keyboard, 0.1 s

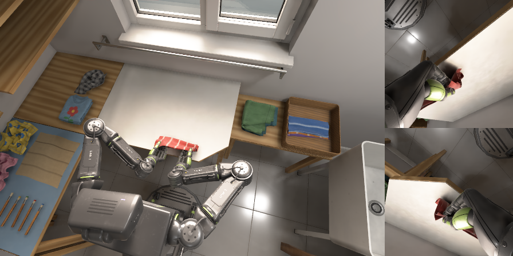R -78 1018 290, 24 17 96, -5 99 -16, 0, tips 14 37 125, 19 50 126, 4 50 126, -12 47 121, -27 49 109. L -258 1014 336, 26 18 95, 5 -98 17, 0, tips 14 -38 125, 18 -53 126, 4 -52 126, -13 -47 122, -28 -49 110. Base. Camera 1887, -6 92 39, 100 7 0

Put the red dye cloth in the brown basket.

R> r3 w2 k1 L> d1 r3 w1
